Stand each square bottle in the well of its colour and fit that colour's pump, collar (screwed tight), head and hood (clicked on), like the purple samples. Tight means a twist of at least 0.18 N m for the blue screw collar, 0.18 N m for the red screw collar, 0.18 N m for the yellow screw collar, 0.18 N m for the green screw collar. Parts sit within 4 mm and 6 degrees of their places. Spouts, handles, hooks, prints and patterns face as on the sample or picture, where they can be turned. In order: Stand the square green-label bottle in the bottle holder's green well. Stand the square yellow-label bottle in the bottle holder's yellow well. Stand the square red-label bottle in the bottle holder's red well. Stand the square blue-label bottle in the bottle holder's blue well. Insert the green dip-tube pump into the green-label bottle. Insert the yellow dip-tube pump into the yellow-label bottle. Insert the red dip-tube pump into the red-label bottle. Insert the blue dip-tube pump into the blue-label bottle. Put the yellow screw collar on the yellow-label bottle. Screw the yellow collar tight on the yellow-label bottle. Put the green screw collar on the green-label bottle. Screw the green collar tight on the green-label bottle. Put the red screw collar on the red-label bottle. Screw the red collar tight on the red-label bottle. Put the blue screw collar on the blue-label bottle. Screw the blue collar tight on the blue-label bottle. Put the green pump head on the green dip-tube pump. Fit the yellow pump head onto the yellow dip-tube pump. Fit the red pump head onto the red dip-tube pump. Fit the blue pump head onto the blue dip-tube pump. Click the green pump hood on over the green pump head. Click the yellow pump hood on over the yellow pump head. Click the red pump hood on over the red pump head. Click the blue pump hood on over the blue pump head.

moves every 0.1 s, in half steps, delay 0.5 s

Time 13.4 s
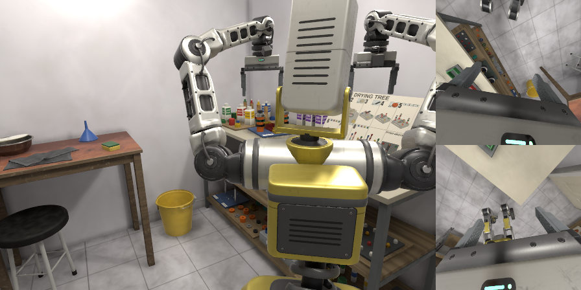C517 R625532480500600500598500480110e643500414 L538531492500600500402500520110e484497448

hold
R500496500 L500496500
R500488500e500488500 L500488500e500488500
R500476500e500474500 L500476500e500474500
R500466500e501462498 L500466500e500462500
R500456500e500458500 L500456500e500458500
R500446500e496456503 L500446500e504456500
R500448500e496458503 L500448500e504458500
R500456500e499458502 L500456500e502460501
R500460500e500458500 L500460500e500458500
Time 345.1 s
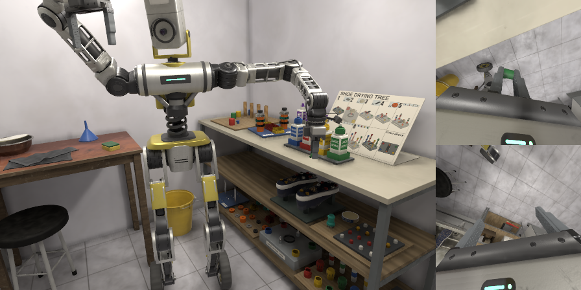C517 R421488444500600500593500462110e374458494 L593594504500600500496500400020e583515571

L543508500500462500500
L543508500500464500500
L543508500500464500500
L543508500498462499500
L543508500499462497500
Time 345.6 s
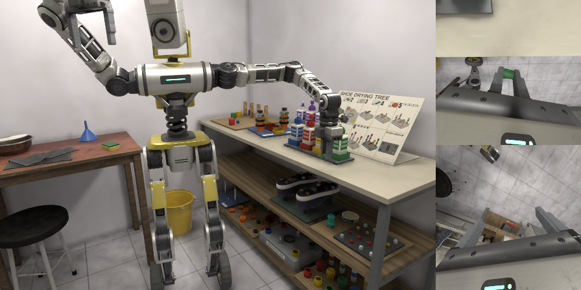C517 R421488444500600500593500462110e374458494 L605596504500600500531500405020e584517569

L543510500501464498500
L543512500500464500500
L543512500500462500500
L540514500500462500500
L538518499500462500500
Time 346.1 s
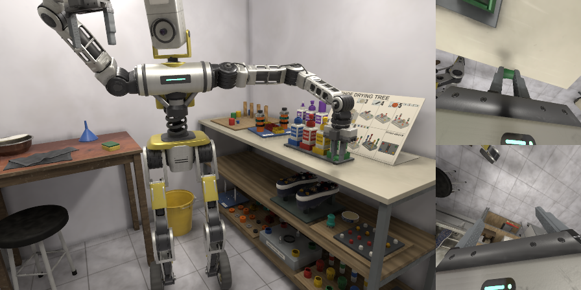C517 R421488444500600500593500462110e374458494 L616598504500600499561500421020e584520565

L538522499501462498500
L536526500501464498500
L527532500501472498500
L516538499500484500500
L509534500
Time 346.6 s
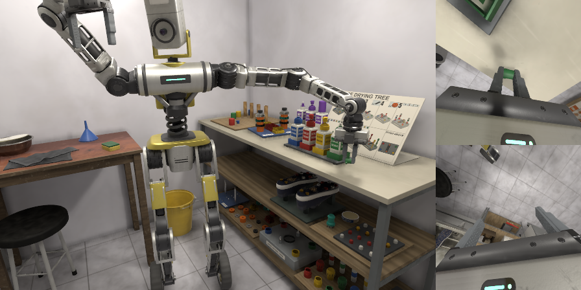C517 R421488444500600500593500462110e374458494 L626601504500600500583500444020e585523559

L504522502
L500510500
L500506500
L500508500
hold
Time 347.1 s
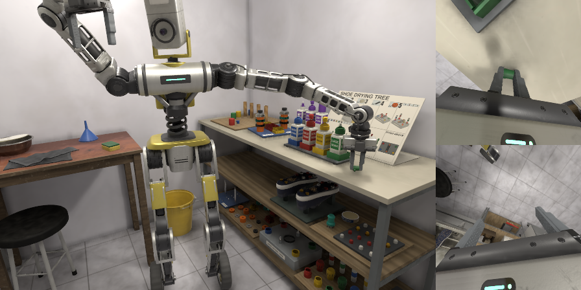C517 R421488444500600500593500462110e374458494 L633610504500600500594500465020e583531550

hold
L500502500500500500500
hold
hold
hold
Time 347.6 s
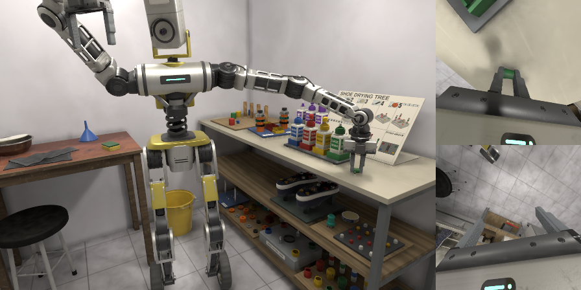C517 R420488444500600500593500462110e374458494 L633611504500600500594500466020e583531549

L500500500
hold
hold
hold
L500500500500500500520
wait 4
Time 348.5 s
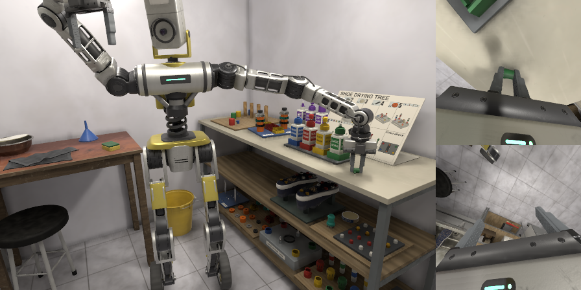C517 R421488444500600500593500462110e374458494 L633611504500600500594500466020e583531549

hold
L500488500500502500500
L499478502501506498500
L499480502506516496500
L499490502512526495500
L502494501514532494500
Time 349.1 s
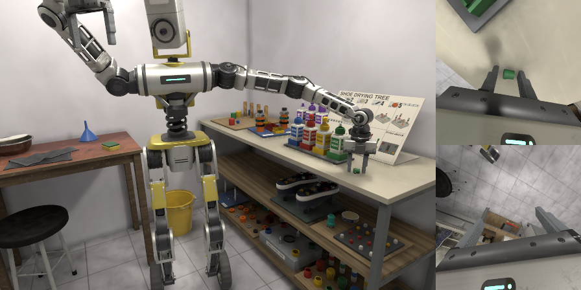C517 R421488444500600500593500462110e374458494 L633611504500600500594500466040e583531549

L503494504515534492500
L503494504514534491500
L504494502512534490500
L504494502513534488500
L504494502511534488500
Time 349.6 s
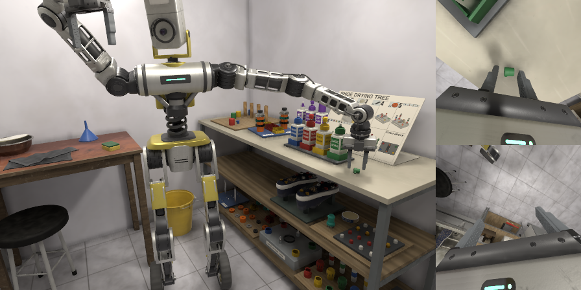C517 R421488444500600500593500462110e374458494 L633607504504600507587500450040e584529550

L504494502511534488500
L504494500509532487500
L504496500509532487500
L504494502509534487500
L503494499507534486500
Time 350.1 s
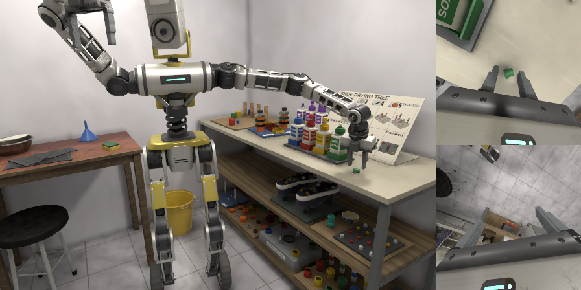C517 R421488444500600500593500462110e374458494 L634606505517597515567500425040e584528551

L501494498505534487504
L501496498505534487500
L500496500506534485500
L501498498504532484500
L501496498502532483500
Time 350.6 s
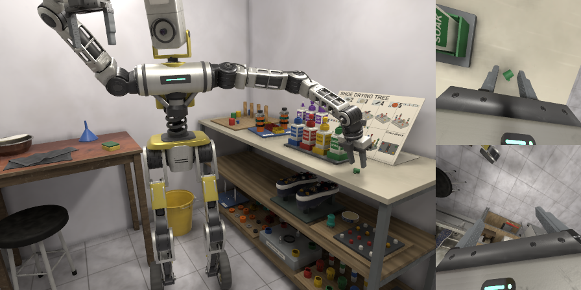C517 R421488444500600500593500462110e374458494 L635604505534593515541500409040e584526555

L499496497501534485500
L499496497501534485500
L500496496499534484500
L498496495497534483500
L497496496497534485500
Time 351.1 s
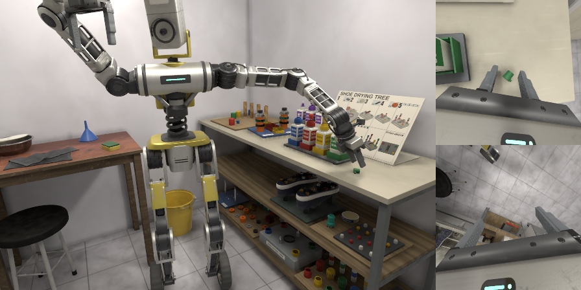C517 R421488444500600500593500462110e374458494 L635603504550586505511500401044e585523561

L496498495497532485500
L492498498497526487500
L487500498497518492500
L491504500497510496500
L497508501
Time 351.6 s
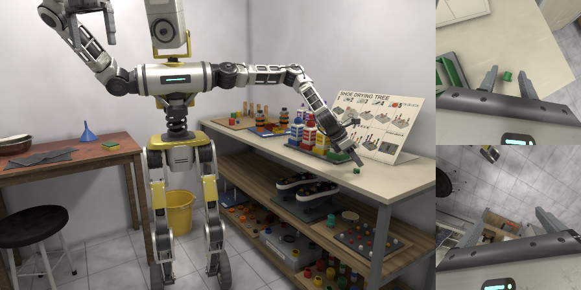C517 R421488444500600500593500462110e374458494 L635602503561578487479500402044e584519568

L500508500
L500506500
hold
hold
hold
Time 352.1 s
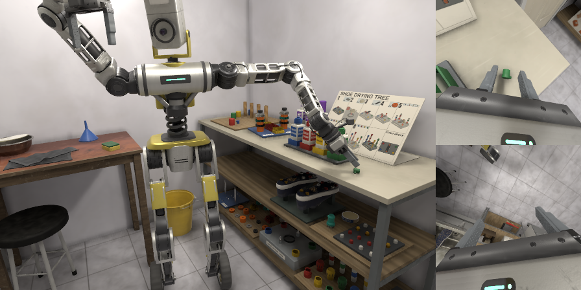C517 R421488444500600500593500462110e374458494 L633602503564573476465500406044e584517570

L501518498500496500500
L503536495500492500500
L500536496500492500500
L501522498
hold
hold
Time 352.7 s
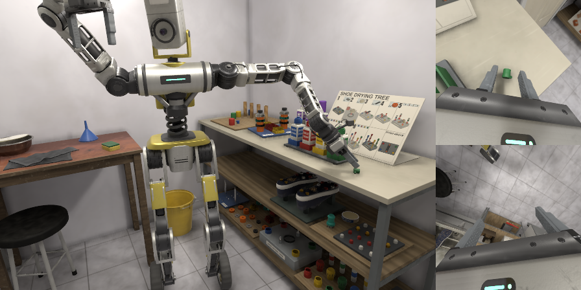C517 R421488444500600500593500462110e374458494 L633603503564573476465500406044e584518569

hold
L500500500500500500475
hold
hold
hold
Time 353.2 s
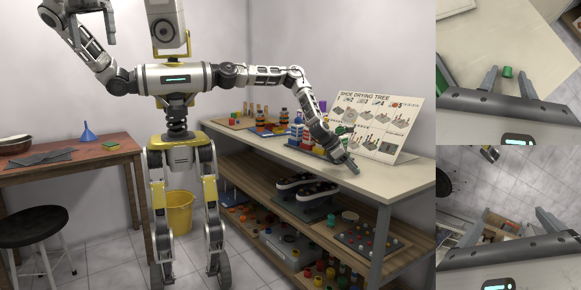C517 R421488444500600500593500462110e374458494 L633610502565573479469500405044e584522566

hold
L500500500500500500492
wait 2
L500482500500500500504
L500468500504506500500
L500474500529532492500
L500490500554560483500
L500500500566576477500
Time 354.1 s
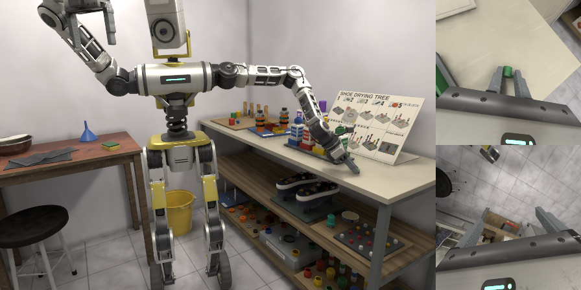C517 R421488444500600500593500462110e374458494 L633610502565573479469500405024e584522566

L500502500568580477500
L500500500570580477500
L500500500570578477500
L500500500568578477500
L500500500568578477500
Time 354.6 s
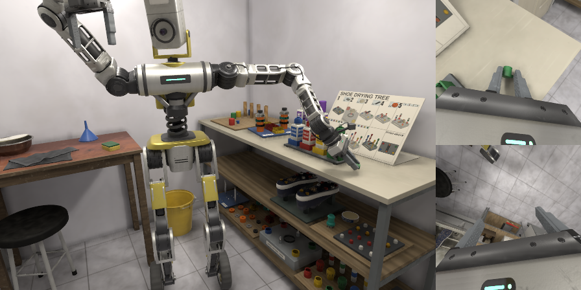C517 R421488444500600500593500462110e374458494 L633605502564574479440532427025e584519568

L500500500570578477500
L500500500570578477500
L500500500569580479500
L500500500569580479500
L500500500570578477500
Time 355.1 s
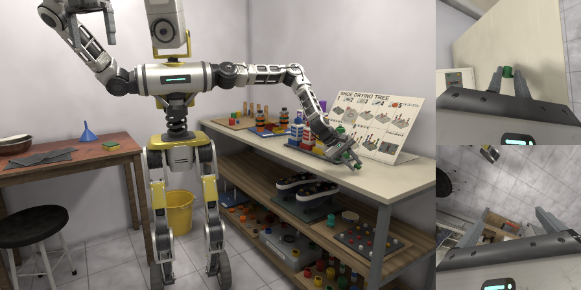C517 R421488444500600500593500462110e374458494 L633605502565573479426567504025e584519568

L500500500568578477500
L500500500568580477500
L500500500565574479500
L500500500542546488500
L500500500516518495500
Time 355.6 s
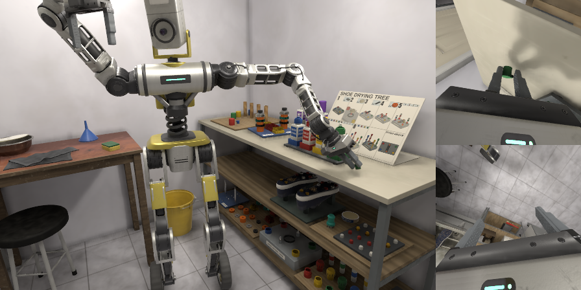C517 R421488444500600500593500462110e374458494 L633605503565574480480542588025e584519568

hold
hold
L500512500
L500522500
L500524500
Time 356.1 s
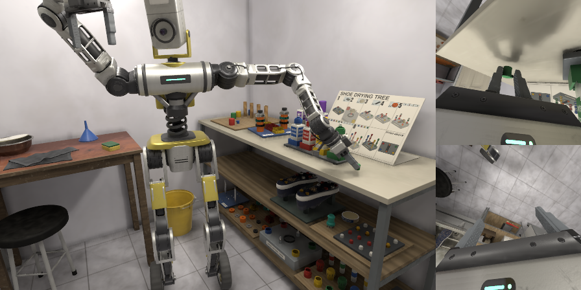C517 R421488444500600500593500462110e374458494 L633605502565573479531500595025e584519568

L500514500
L500508500
hold
L500502500
hold
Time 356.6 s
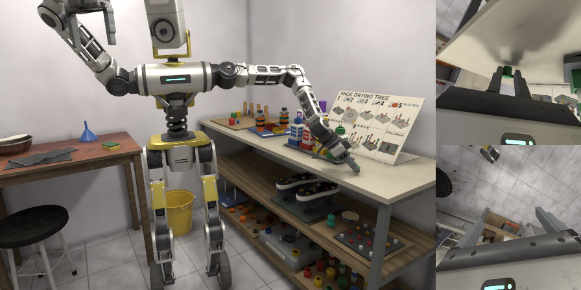C517 R421488444500600500593500462110e374458494 L633609502565573479531500595025e584521567

hold
L500502500500500500519
hold
hold
hold
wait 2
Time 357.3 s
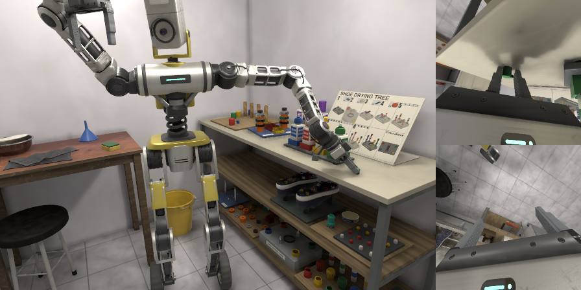C517 R421488444500600500593500462110e374458494 L633610502565573479531500595036e584522566

L500482500
L500466500502496501500
L499470502503486508500
L497486505503476515500
L497494505505470521500
L497496505504468522500
L495496504502468521500
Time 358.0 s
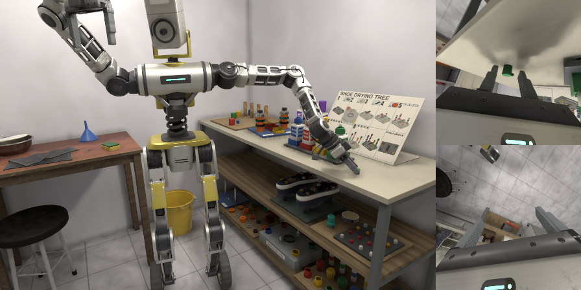C517 R421488444500600500593500462110e374458494 L633607502565573480530500595044e584520567

L495496504501468521500
L495496504498468521500
L496496503498466521500
L496496503498466521500
L496496500496468521500
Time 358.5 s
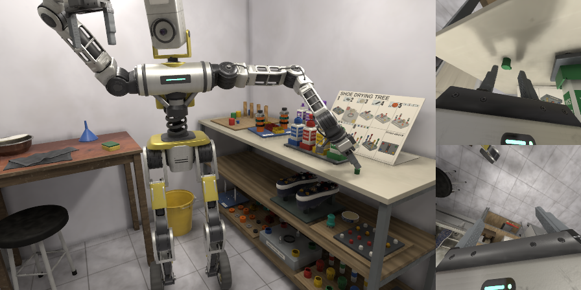C517 R421488444500600500593500462110e374458494 L633604504554584498504500600044e584522564

L500496500494468520500
L501498498493468519492
L501498498493468519500
L499498497490468520500
L500498496490468520500
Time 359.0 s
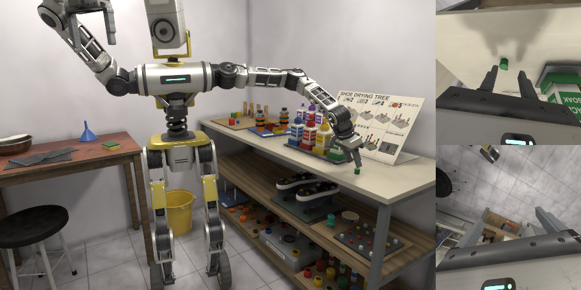C517 R421488444500600500593500462110e374458494 L631603504535593510474500597044e585524560

L500498496489468517500
L501498494487468516500
L503496495487470516500
L506496492489474512500
L511498492491480509500
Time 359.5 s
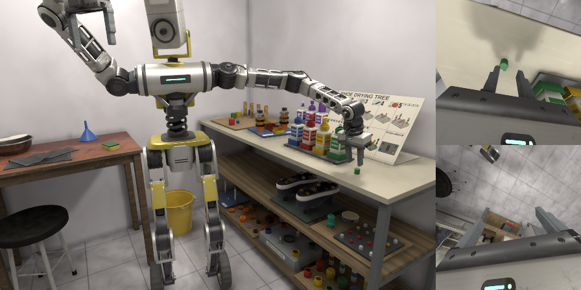C517 R421488444500600500593500462110e374458494 L631602504514599509447500585036e584527555

L509504496
L504508497
L500506500
L499504502
hold
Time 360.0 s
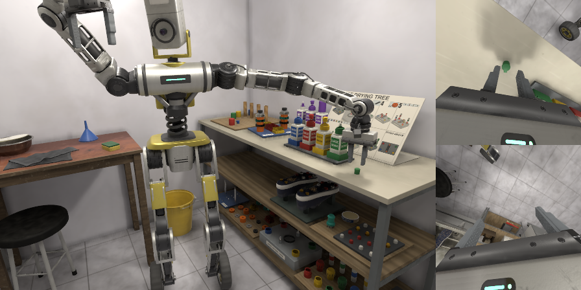C517 R421488444500600500593500462110e374458494 L633602502500600501427500568036e584529552

hold
hold
L502518501
L501534498
L501538498
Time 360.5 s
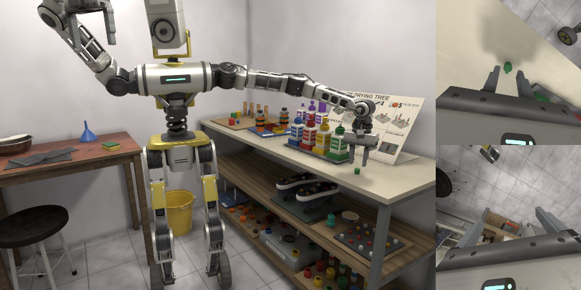C517 R421488444500600500593500462110e374458494 L633603502500600500427500568036e584530551

L500530500
L500520500
L500512500
hold
hold
L500500500500498500464
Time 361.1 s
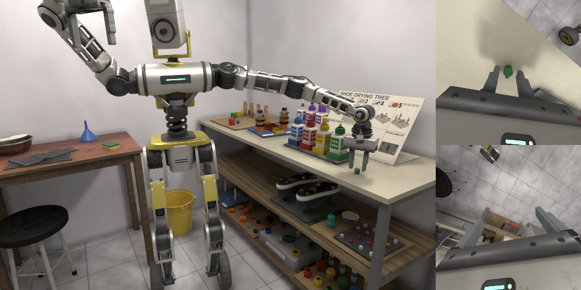C517 R421488444500600500593500462110e374458494 L633609502500600500427500568036e583533548

hold
L500500500500500500500
hold
hold
hold
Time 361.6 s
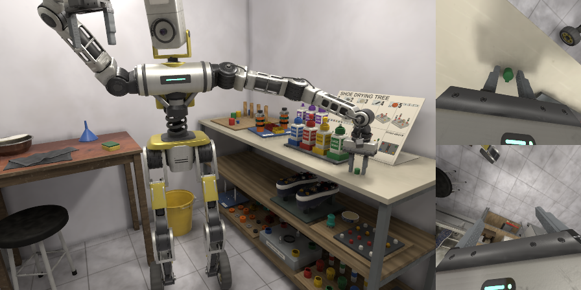C517 R421488444500600500593500462110e374458494 L633611502500600500426500568033e583534548

L499478502
L499452502500498500500
L500424504500490500500
L501410507500480500500
L500414513500472500500
L498430517500466500500
L498444517499462502500
